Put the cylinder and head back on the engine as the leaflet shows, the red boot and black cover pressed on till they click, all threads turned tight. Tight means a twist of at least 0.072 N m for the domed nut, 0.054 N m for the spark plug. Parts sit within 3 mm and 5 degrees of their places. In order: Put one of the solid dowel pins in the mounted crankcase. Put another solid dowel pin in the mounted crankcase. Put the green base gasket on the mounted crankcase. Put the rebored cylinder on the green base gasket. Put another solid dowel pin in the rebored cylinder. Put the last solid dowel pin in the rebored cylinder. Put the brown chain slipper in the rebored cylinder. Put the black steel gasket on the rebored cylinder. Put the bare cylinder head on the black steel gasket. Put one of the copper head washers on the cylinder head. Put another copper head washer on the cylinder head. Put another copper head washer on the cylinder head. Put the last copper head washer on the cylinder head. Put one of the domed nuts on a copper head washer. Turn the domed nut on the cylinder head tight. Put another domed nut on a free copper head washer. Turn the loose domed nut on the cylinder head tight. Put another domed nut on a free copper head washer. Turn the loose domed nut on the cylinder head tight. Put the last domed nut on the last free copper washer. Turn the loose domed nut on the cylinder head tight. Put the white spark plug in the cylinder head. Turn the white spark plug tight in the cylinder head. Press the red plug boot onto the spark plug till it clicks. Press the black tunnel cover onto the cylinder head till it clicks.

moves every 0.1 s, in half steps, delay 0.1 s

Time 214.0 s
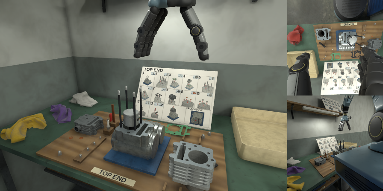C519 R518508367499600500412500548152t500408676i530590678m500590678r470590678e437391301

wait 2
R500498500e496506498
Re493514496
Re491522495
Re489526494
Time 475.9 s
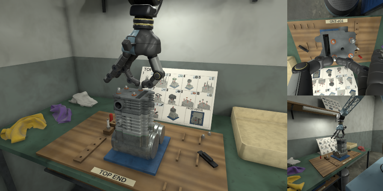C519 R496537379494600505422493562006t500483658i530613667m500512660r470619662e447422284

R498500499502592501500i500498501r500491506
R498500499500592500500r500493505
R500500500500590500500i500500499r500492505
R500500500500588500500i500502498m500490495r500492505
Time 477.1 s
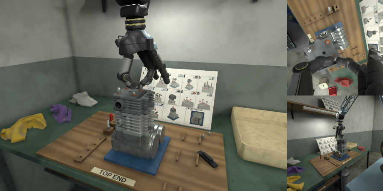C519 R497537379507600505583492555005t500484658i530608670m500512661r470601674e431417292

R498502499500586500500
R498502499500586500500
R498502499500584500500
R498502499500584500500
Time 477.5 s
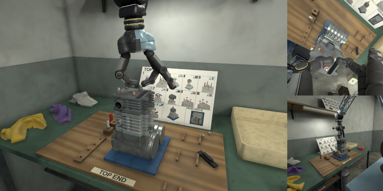C519 R497537379508600500600492497005t500484658i530608670m500513661r470601674e429417296

R498502499500586500500
R498502499500588500500
R498502499500590500500e505506516
R497502501502592501500
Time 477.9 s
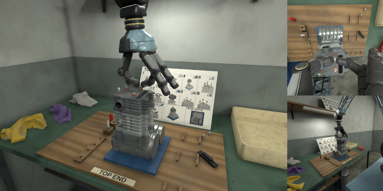C519 R497537379507600495580492440005t500484658i530608670m500512661r470601674e428418300

R497502501501592503500
R497502501499592502500
R497502501500592500500
R497502501500594500500
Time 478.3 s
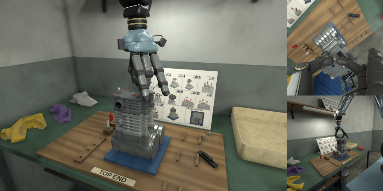C519 R497537379502600492526492404005t500484658i530608670m500512661r470601674e428419304

R497502501500594500500
R497502501500592500500t500505496m500491495
R497502501502568501500t500502499m500496498
R497502501502534501500t500499500m500500501
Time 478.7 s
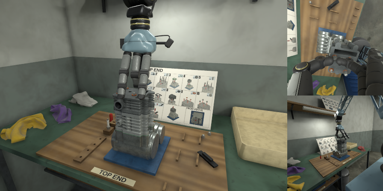C519 R497537379498600493462492408005t500483658i530608670m500512660r470601674e427420307

R499502502500504500500m500501500
R499502502498490499500t500499500m500502500
R499502502500462500500t500498500
R500502500500432500500t500497500m500503501e509498487
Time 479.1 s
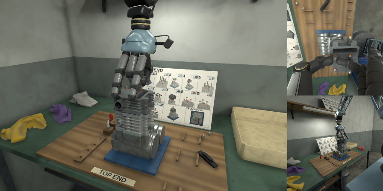C519 R496537379497600493459492409007t500483658i530608670m500513660r470601674e427420307

R501500498500412500500m500504501
R501500498498408499500m500505501
R500502500498408499500i500501499m500505501r500502499
R497500501500408500500i500508494m500502500r500512492
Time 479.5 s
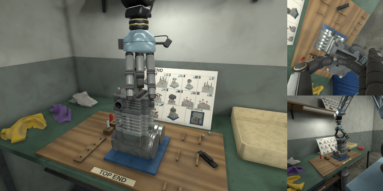C519 R496537379502600492519492402013t500480658i530608670m500517661r470601674e428419304

R500500500500406500500i500511492m500500499r500517488
R500498500500406500500t500501500i500510492m500499499r500517488
R500500500500408500500i500506495r500513490
R501500498500412500500i500507494m500499500r500508494
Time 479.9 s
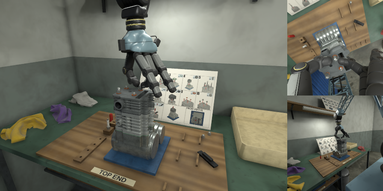C519 R496537379506600495576492435014t500480658i530615665m500518660r470618662e428418300

R498500499500412500500i500508493e506496476
R500498500500412500500i500507494r500503498
R501500498498414499500
R500500500500416500500
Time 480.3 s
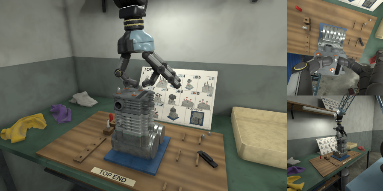C519 R497537379508600499599492492013t500481658i530623658m500517660r470625657e429417296

R498500499500416500500r500501499
R501500498500416500500
R500500500500416500500
R500500500500416500500
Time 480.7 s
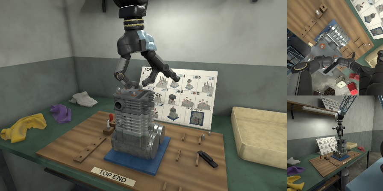C519 R496538379507600504586492550013t500481658i530624657m500517660r470623658e431417292

R501500498500416500500e520502479
R501500498500416500500
R501500498500416500500
R500500500500414500500
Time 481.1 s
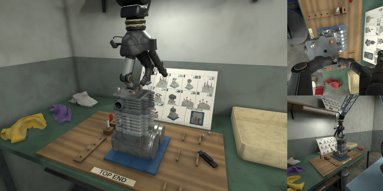C519 R496538379504600507543492590013t500481658i530624657m500517660r470623658e435417289

R500500500500414500500
R502500501500412500500
R502500501498412499500
R501500498498412499500e538514484
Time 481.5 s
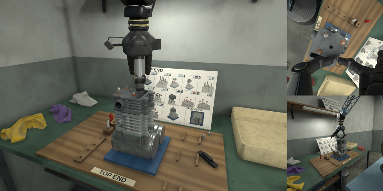C519 R496538379499600508483492598013t500481658i530624657m500517660r470623658e440419286

R501500498500410500500
R501500498500408500500
R500500500500408500500
R499500502498408499500
